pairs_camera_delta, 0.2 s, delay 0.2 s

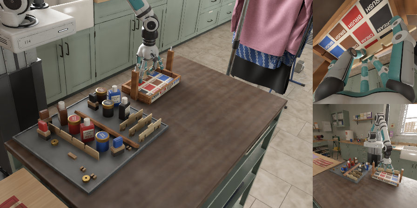R -47 -157 1492, -9 82 57, -82 -39 42, 3, tips 0 -8 146, 89 -29 145, 6 8 147, -6 8 147, -90 -29 145. Base. Camera 1683, 9 -82 -57

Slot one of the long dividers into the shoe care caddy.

position x=+2 y=+4 z=+2 rotation rx=-1.5 ry=-1.4 rz=+1.6 grip=-3 thumb thumb_x=+0 thumb_y=+8 thumb_z=-4 index index_x=+0 index_y=+0 index_z=+0 middle middle_x=-6 middle_y=-7 middle_z=-5 ring ring_x=+6 ring_y=-6 ring_z=-4 little little_x=+0 little_y=+0 little_z=+0 | base forward=+0 left=+0 turn_left=+0.0
